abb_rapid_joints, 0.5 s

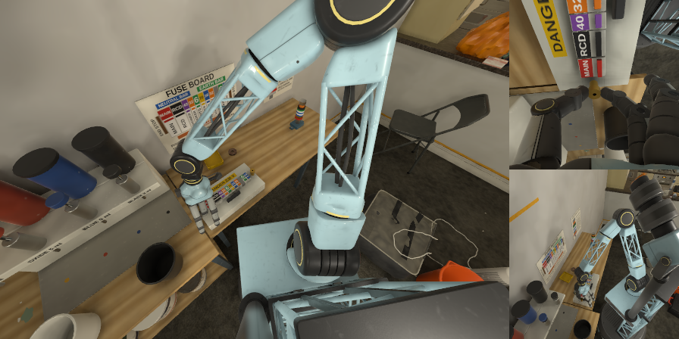R joints 9 29 70 135 -28 34 -124, 294 376 101, -14 15 -98, -90 -43 7, 19, tips 0 -21 175, 30 94 176, 0 21 177, -30 94 176. Torso joints 468. Camera 10 193 757, 54 -8 -83, -15 -99 0
MoveAbsJ [9.1,28.5,70.1,135.2,-27.8,34.5,-124.1], vmax, fine, tool0;
g_MoveTo 18.8;
Set_thumb [0.0,-21.1,175.3];
Set_index [30.3,94.1,175.9];
Set_middle [0.0,21.0,177.3];
Set_ring [-30.3,94.3,176.1];
Set_torso [468.4];

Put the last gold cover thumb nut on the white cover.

MoveAbsJ [-6.9,16.2,53.9,137.6,-20.4,27.8,-84.2], vmax, fine, tool0;
g_MoveTo 4.2;
Set_thumb [0.0,-12.9,172.6];
Set_index [30.3,94.2,175.9];
Set_middle [0.0,7.2,172.6];
Set_ring [-30.3,94.2,176.2];
